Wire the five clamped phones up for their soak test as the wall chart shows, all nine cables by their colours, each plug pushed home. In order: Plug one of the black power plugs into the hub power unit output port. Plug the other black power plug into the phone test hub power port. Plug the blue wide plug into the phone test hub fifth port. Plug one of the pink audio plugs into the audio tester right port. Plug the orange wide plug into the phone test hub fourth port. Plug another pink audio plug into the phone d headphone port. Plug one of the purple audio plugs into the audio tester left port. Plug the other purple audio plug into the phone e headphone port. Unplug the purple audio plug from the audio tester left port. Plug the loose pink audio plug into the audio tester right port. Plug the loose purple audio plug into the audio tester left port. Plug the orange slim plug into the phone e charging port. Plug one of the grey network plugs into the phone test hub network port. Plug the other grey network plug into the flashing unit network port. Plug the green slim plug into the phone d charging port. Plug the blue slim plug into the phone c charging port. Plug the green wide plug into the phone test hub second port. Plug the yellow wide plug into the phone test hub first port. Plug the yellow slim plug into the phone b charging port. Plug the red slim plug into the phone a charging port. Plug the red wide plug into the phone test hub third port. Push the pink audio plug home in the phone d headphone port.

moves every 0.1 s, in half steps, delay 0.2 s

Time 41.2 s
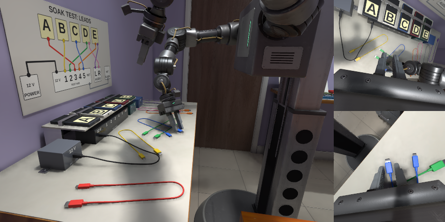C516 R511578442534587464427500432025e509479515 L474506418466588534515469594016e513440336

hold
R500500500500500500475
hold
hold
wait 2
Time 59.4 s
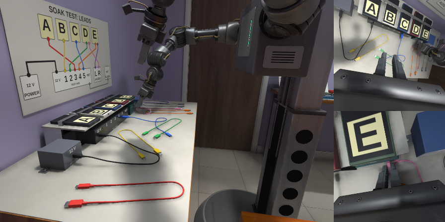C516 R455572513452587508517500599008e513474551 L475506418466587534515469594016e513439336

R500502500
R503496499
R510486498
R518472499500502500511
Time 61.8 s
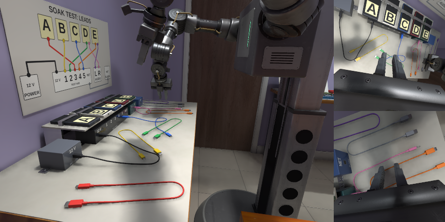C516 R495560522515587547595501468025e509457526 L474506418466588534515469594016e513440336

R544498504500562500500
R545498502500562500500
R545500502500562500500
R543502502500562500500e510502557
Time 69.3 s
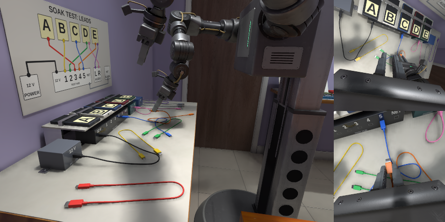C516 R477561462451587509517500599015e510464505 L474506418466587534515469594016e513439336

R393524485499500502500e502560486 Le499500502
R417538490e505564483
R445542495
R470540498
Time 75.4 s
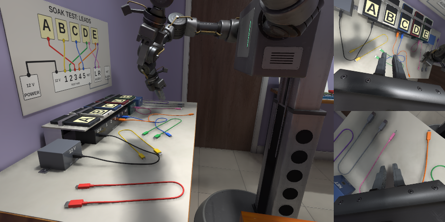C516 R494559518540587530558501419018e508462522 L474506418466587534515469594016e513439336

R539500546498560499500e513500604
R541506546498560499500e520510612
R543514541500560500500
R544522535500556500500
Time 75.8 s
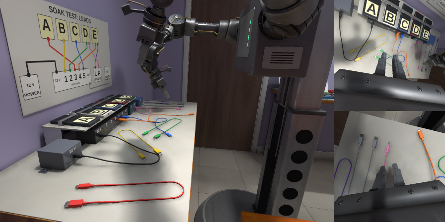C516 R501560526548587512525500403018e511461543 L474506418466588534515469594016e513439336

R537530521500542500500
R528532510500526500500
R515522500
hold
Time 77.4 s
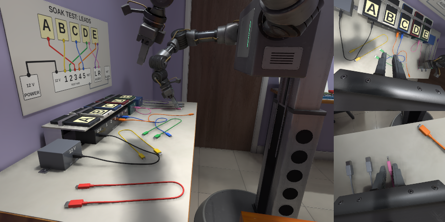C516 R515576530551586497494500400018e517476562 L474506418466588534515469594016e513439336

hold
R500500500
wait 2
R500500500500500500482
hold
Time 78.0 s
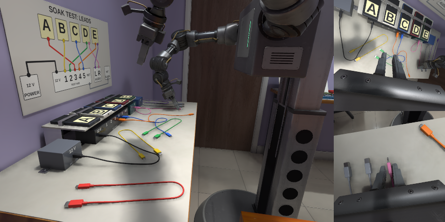C516 R516577530550586497494500400018e517477563 L474506418466588534515469594016e513439336

hold
hold
R500494500
R500484500
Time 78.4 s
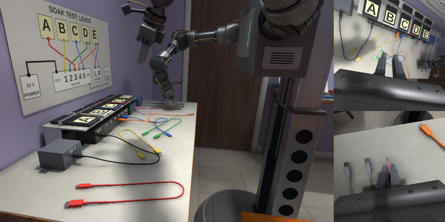C516 R516577530550586497494500400008e517477562 L474506418466588534515469594016e513439336

R500466500500494500500
R498450499500486500500e494458493
R496440500500470500500e486442476
R495438502500454500500
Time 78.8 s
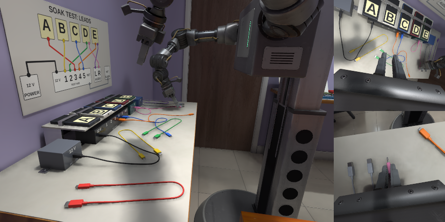C516 R516572530550586498498500400008e517472563 L474506418466588534515469594016e513439336

R493440501501442498500
R487442499500438500500
R481448494500436500500
R473456488500436500500e485446425
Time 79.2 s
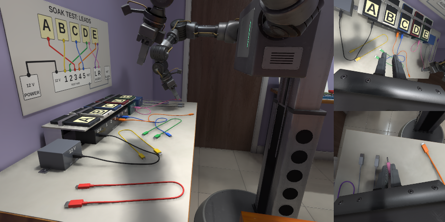C516 R514560530548586516533499406008e514461554 L474506418466588534515469594016e513439336

R465466480502438501500e486442404
R460476476502438501500e490448404
R457484474500438500500
R455490473500438500500
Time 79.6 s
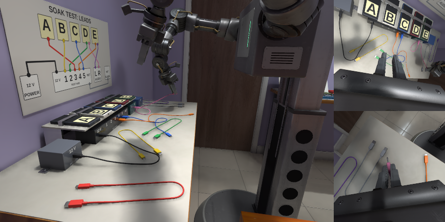C516 R508553526536586535570500429008e511450537 L474506418466588534515469594016e513439336

R453496473500438500500
R454500471499438502500
R455500469499438502500
R455500469499438502500
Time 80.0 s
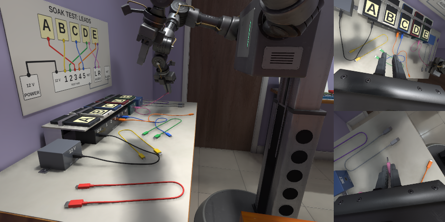C516 R499551521518586547593499465008e511447523 L474506418466588534515469594016e513439336

R455500469500438500500
R455500469500438500500e502498475
R453500468500438500500e500504491
R453500468499438502500e497508501
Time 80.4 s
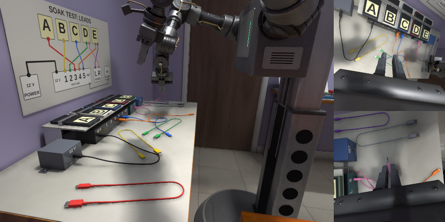C516 R489551515497587550600499507008e511445515 L474506418466588534515469594016e513439336

R454500466499438502500e498504504
R455500463500438500500e498508510
R453500462500438500500e497508516
R452500461499438502500e496512524
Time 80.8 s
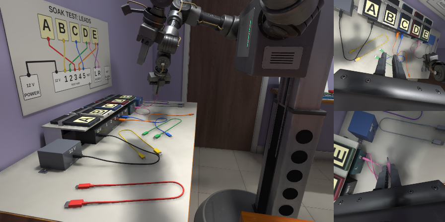C516 R480551508476587544588499548008e511447515 L474506418466588534515469594016e513439336

R452500459499438502500e496510529
R452500459500438500500e496518540
R451502458500438500500e496516538
R449506458500436500500e496524544
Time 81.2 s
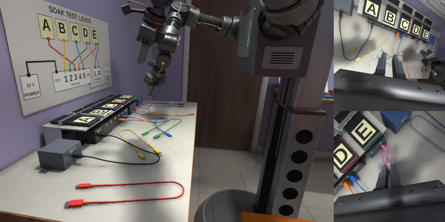C516 R470551500460587530560499580008e510449521 L474506418466587534515469594016e513439336

R452512459499442502500e497526542
R458518466497452501500
R467524476497466501500
R479526488500482500500
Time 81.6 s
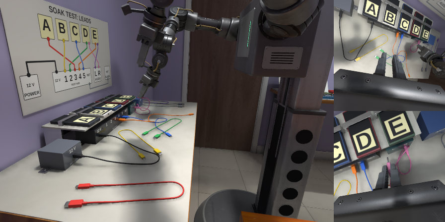C516 R461554492451586513525500597008e509454528 L474506418466588534515469594016e513439336

R490520498
R498510499
R500502500
hold
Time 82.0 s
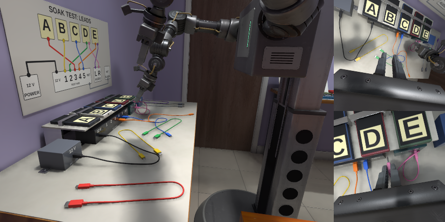C516 R458558490451586509517500599008e509458528 L474506418466588534515469594016e513439336

hold
R496500500499500506500
R491502500500500511500e499516508
R493502501500500509500
R497500501500500504500
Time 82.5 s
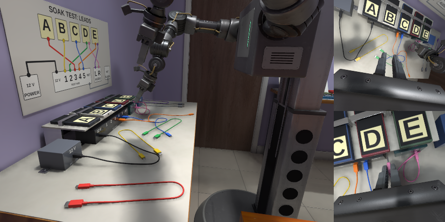C516 R457558490447585509517500599008e509459529 L474506418466588534515469594016e513439336

R496500500
R493500501e498514505
R488500503
R485500504
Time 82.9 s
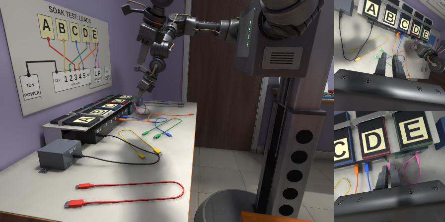C516 R456558490446584509517500599008e509461530 L474506418466587534515469594016e513439336

R483500503
R484500502
R483500503
R481500504
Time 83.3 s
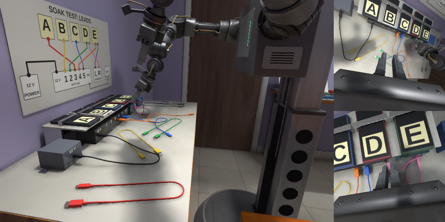C516 R453558491446584509517500599008e509462530 L475506418466587534515469594016e513439336

R478500506
R473502506
R476502505500502504500
R478502506
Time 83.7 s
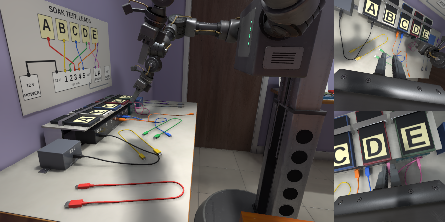C516 R452558491448585508516500599008e509462530 L475505418466587534516469594016e513439336

hold
hold
hold
R490502502
R497502501500500504510
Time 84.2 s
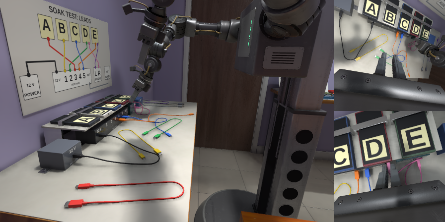C516 R451558491448585509517500599008e509462530 L475505418466587534516469594016e513439336

R499502502500500504506
hold
R503500499
R504494500
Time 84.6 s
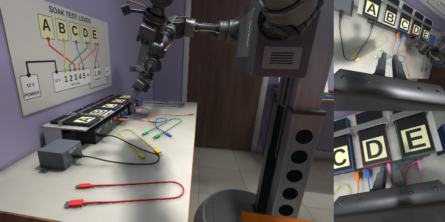C516 R451558491446584509517501599014e509462530 L474506418466588534515469594016e513439336

R510486498
R517474501500500500504
R524460519
R528450545
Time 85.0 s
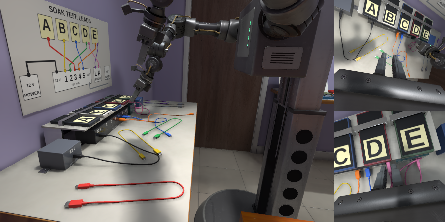C516 R453556491446584509517501599014e509460531 L474506418466588534515469594016e513439336

R515464579
R501484606501500498500e524474589
R490500620
R488500621499500497500e534502605
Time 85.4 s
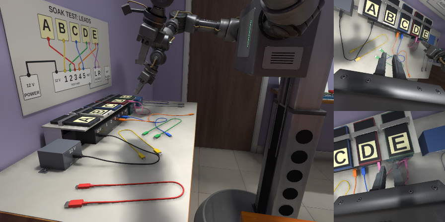C516 R456549505446584509517500599018e512454545 L475506418466587535515469594016e513439336

R490502620e539520609
R490500622499500497500e541518599
R490502620500500496500
R489500620e544516579
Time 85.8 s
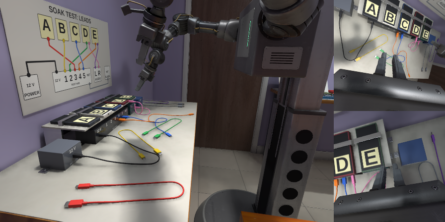C516 R454549529447585509517501599018e520455565 L474506418466587534515469594016e513439336

R489500620e548524578
R489504620501502498500
R488512617499502497500
R484526611
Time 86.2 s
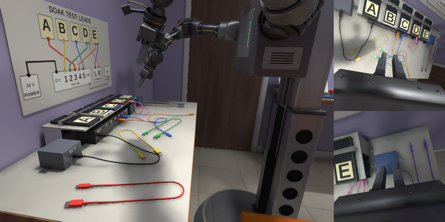C516 R452549553449586509517500598018e529459580 L474506418466588534515469594016e513440336

R479554587
R476576559501500498500e497570503
R481574529
R484556511
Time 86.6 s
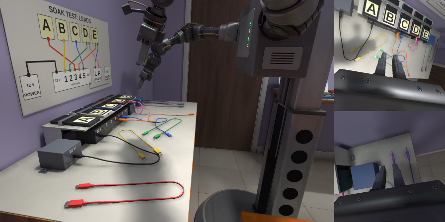C516 R447561572451587509518500598018e532467585 L475506418466588534515469594016e513439336

R492528499
hold
hold
hold
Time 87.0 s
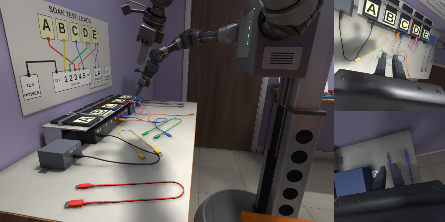C516 R446566572451587509518500598018e530474583 L474506418466588534515469594016e513439336

R499500502
R495508502
R488520501
R481532503
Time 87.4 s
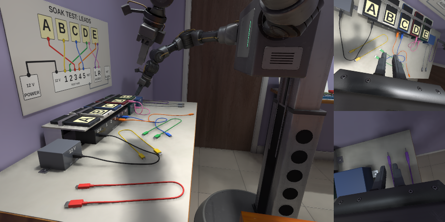C516 R445567573451587509518500598018e530474583 L474506418466588534515469594016e513439336

R477540503
R479538504
R484530502
R488520501
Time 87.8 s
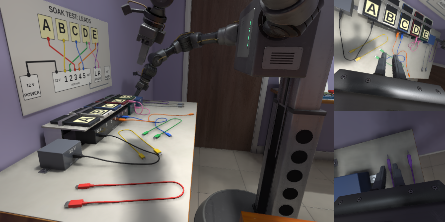C516 R441574573451587509518500598018e527480578 L474506418466588534515469594016e513439336

R491514500
R495510502
hold
hold
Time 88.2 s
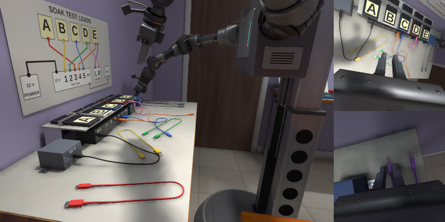C516 R439577574451587509518500598018e526483575 L474506418466588534515469594016e513439336

hold
R500498500500500500482
hold
R500500500
hold
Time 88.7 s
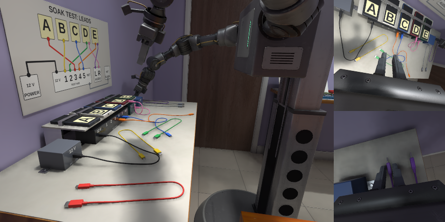C516 R439577574451587509518500598009e526483575 L474506418466588534515469594016e513439336

R500498500
R500488500
R501474498
R502452496
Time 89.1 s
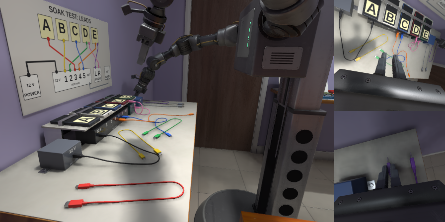C516 R439577574451587509518500598008e526483575 L474506418466588534515469594016e513439336

R503432493
R506408485
R510396472e512422518 Le499500502
R521406448e509428510
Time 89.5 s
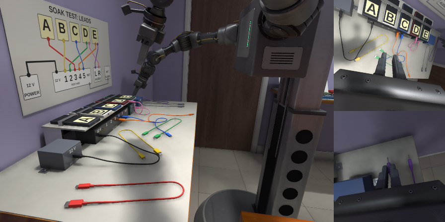C516 R440561572451587509518500598008e527474579 L474506418466588534515469594016e513439336

R531434420e504444500
R538464399e496468489
R540486389e483482475
R541498387e479492469
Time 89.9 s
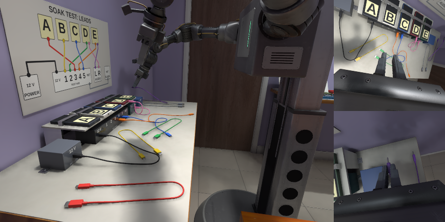C516 R446549555451586509518500598008e528463580 L475506418466588534515469594016e513439336

R541500387500498500500e472492459
R543502388e469492451
R543502388
R542500385
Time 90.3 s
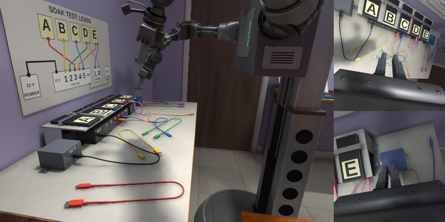C516 R454549536450586509517500599008e523461572 L474506418466588534515469594016e513439336

R541500387
R540506389
R534518393
R509548421e472530424
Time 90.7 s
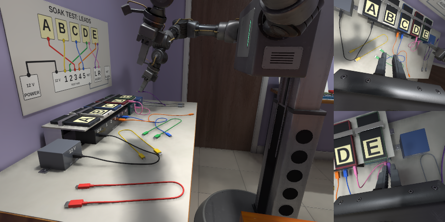C516 R462550513450586509517500599008e515461558 L474506418466588534515469594016e513439336

R483574453
R472576483
R477562498
R485546504
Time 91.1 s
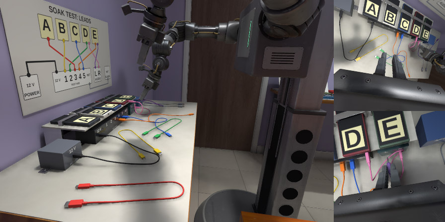C516 R460563501451587509517499598008e511469545 L474506418466588534515469594016e513439336

R495538502
R500532500
R500528500
R499518502
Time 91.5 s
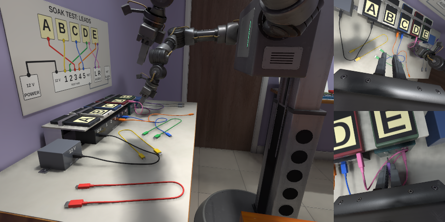C516 R459570502451587509517500599008e511476545 L475506418466587534515469594016e513439336

hold
hold
hold
hold
